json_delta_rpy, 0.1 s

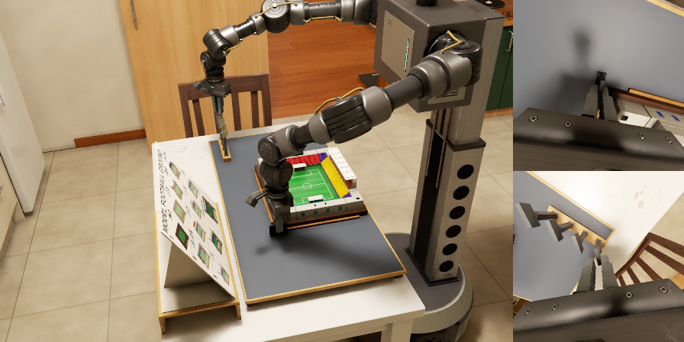R 677 -362 181, 0 0 -100, 71 -70 0, 12. L 583 257 73, 0 0 -100, 7 -100 0, 6. Base. Camera 816 1438 1090, -12 -82 -56, -98 19 -6

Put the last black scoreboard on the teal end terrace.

{"left": {"position": {"x": -5.5, "y": -1.7, "z": 12.8}, "rotation": {"roll": 0.0, "pitch": -0.1, "yaw": -0.3}, "grip": 0.00}}
